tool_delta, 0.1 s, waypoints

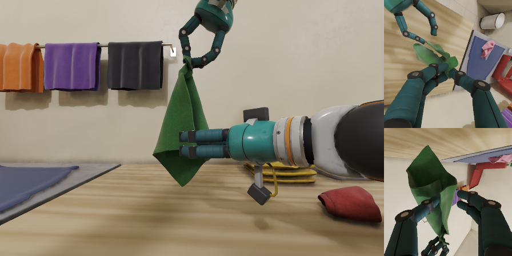R 8 27 312, -71 6 70, -70 1 -72, 34, tips 0 -26 146, 12 25 146, -12 25 146. L -1 -153 369, -46 89 -4, -88 -46 -16, 0, tips 0 9 145, 12 -7 145, -12 -7 145. Base. Head 6 0. Camera 955, 0 0 100, 100 0 0

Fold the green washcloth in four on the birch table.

R499498505499499500499t500500500i500500500m500500500 L500499500t500488494i500508497m500508497 B500500500 E500502
